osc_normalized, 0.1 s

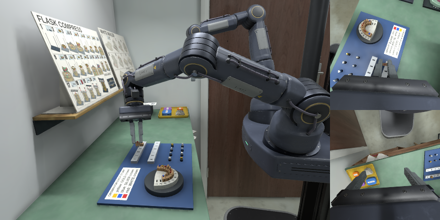R 410 -205 258, 0 0 -100, 0 100 0, 110. L 574 240 93, -17 47 -87, 94 35 0, 14. Camera 325 804 368, 24 -93 -27, -97 -23 -5

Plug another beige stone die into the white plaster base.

[0.000, 0.002, 0.000, 0.000, 0.000, 0.000, -1.00, -0.083, 0.094, 0.015, -0.002, 0.005, 0.274, 1.00]
